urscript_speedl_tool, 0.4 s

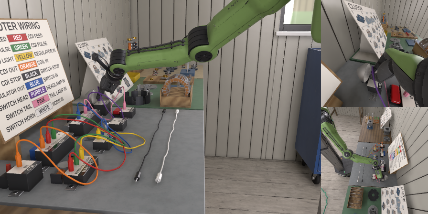R -238 284 1146, -54 83 13, 16 -5 99, 0, tips 15 36 125, 16 57 126, 7 45 63, -10 43 56. Base. Camera 358, 0 28 96, 100 0 0

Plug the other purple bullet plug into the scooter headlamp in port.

speedl(in_tool([0.000, 0.000, 0.000, 0.00, 0.00, 0.00]), a=5)
rq_move(255)
set_thumb([-0.003, -0.026, 0.014])
set_index([-0.005, 0.027, 0.014])
set_middle([0.000, 0.000, 0.000])
set_ring([0.000, 0.000, 0.000])
set_base([0.000, 0.000, 0.000])
